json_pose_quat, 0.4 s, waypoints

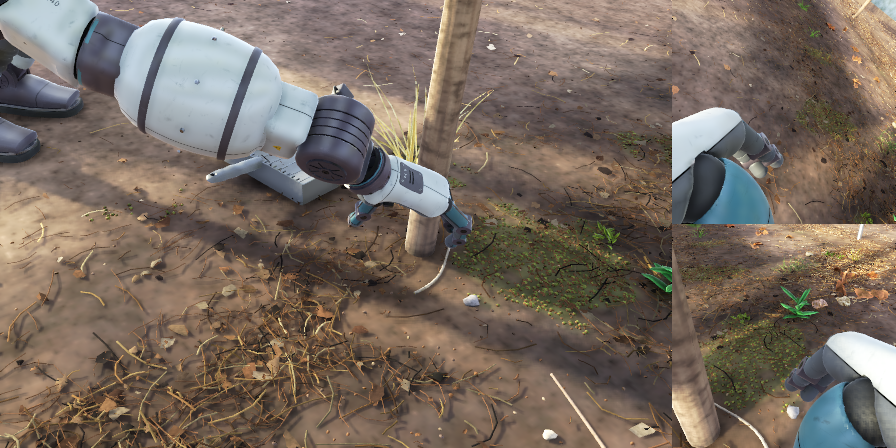R 862 -388 152, -7 45 -89, 100 8 -4, 119, tips 21 -14 152, 30 130 154, 6 130 154. L 761 237 358, 48 -73 -48, -67 -66 34, 119, tips 21 13 152, 30 -130 154, 6 -130 154. Camera 846 -1269 746, -8 82 -57, 99 14 7
{"right": {"position": [0.862, -0.388, 0.152], "rotation": [0.185, -0.662, -0.711, -0.146], "gripper": 0.119, "thumb": [0.021, -0.014, 0.152], "index": [0.030, 0.130, 0.154], "middle": [0.006, 0.130, 0.154]}, "left": {"position": [0.761, 0.237, 0.358], "rotation": [0.327, 0.823, -0.251, 0.391], "gripper": 0.119, "thumb": [0.021, 0.013, 0.152], "index": [0.030, -0.130, 0.154], "middle": [0.006, -0.130, 0.154]}}

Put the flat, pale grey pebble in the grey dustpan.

{"right": {"position": [0.930, -0.371, 0.079], "rotation": [0.050, -0.646, -0.762, -0.002], "middle": [0.006, 0.130, 0.155]}, "left": {"position": [0.761, 0.237, 0.359], "rotation": [0.327, 0.822, -0.251, 0.392]}}
